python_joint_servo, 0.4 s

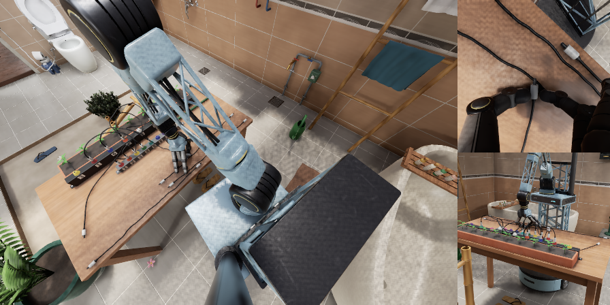R joints -20 38 -9 126 5 30 -127, 500 88 6, -22 -10 -97, -71 70 8, 14, tips 0 -17 157, 30 124 157, 0 21 160, -30 120 161. Torso joints 495. Base. Camera -7 163 829, 39 -30 -87, -61 -79 0
arm.servo_j([-0.356, 0.662, -0.151, 2.194, 0.087, 0.528, -2.223])
arm.gripper.move(0.014)
arm.move_thumb(0.000, -0.017, 0.157)
arm.move_index(0.030, 0.124, 0.157)
arm.move_middle(0.000, 0.021, 0.160)
arm.move_ring(-0.030, 0.120, 0.161)
torso.move(0.495)
base.move(0.000, 0.000, 0.000)

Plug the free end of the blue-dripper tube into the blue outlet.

arm.servo_j([-0.373, 0.580, -0.161, 2.223, 0.071, 0.517, -2.215])
arm.gripper.move(0.010)
arm.move_thumb(0.000, -0.013, 0.158)
arm.move_ring(-0.030, 0.125, 0.156)
torso.move(0.496)
